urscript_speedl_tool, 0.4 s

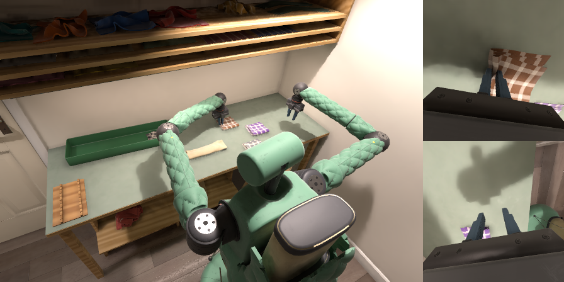R 581 913 1262, 0 100 0, 52 0 -86, 39. L 111 1030 1315, 11 99 5, 89 -12 44, 11. Base. Camera 1045, 3 68 74, 100 -4 0

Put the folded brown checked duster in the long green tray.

speedl(in_tool([0.000, -0.001, 0.001, 0.00, 0.00, 0.00]), a=5) # right
rq_move(165) # right
speedl(in_tool([-0.001, -0.012, -0.021, -0.04, -0.01, 0.00]), a=5) # left
rq_move(212) # left
set_base([0.000, 0.000, 0.000])
